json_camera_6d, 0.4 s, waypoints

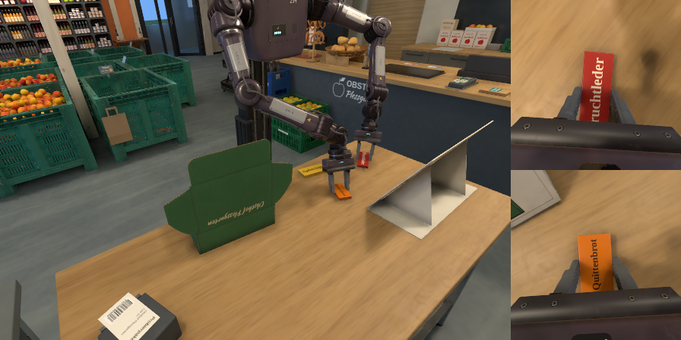R 325 72 1045, 12 98 17, -98 15 -16, 49. L 496 -58 1242, -10 98 20, -93 -16 34, 44. Base. Camera 1427, -5 -85 -53
{"right": {"position": [0.325, 0.072, 1.045], "rotation": [0.185, 0.150, -0.971, -0.976, 0.145, -0.163], "gripper": 0.049}, "left": {"position": [0.496, -0.058, 1.242], "rotation": [-0.359, 0.150, -0.921, -0.928, -0.159, 0.336], "gripper": 0.044}, "base": [0.000, 0.000, 0.000]}

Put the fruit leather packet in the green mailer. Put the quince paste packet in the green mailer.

{"right": {"position": [0.294, -0.022, 0.990], "rotation": [0.225, 0.146, -0.963, -0.964, 0.174, -0.199], "gripper": 0.032}, "left": {"position": [0.492, -0.149, 1.184], "rotation": [-0.359, 0.148, -0.921, -0.928, -0.156, 0.337], "gripper": 0.029}, "base": [0.000, 0.000, 0.000]}
